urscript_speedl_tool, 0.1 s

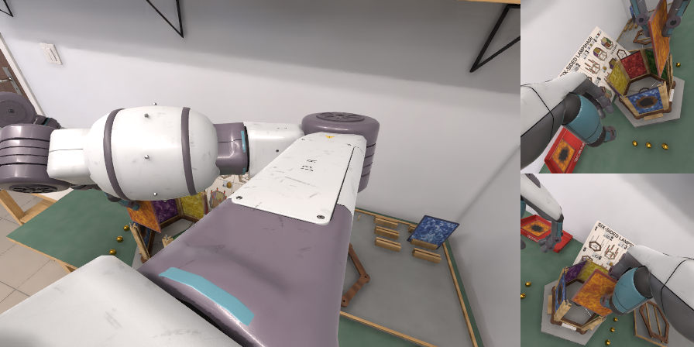R -276 421 413, 3 100 8, 40 -9 91, 0, tips 21 46 153, 33 65 154, 8 66 154. L -447 470 548, -1 100 0, -89 -1 -45, 27, tips 21 -34 153, 34 -82 155, 10 -82 155. Base. Camera 723, 3 62 79, 100 -5 0

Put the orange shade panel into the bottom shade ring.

speedl(in_tool([-0.007, -0.008, 0.031, -0.01, 0.03, -0.34]), a=5) # right
rq_move(255) # right
set_thumb([0.000, 0.000, 0.000]) # right
set_index([0.000, 0.000, 0.000]) # right
set_middle([0.000, 0.000, 0.000]) # right
speedl(in_tool([0.000, 0.000, 0.000, 0.00, 0.00, 0.00]), a=5) # left
rq_move(197) # left
set_thumb([0.000, 0.000, 0.000]) # left
set_index([0.000, 0.000, 0.000]) # left
set_middle([0.000, 0.000, 0.000]) # left
set_base([0.000, 0.000, 0.00])
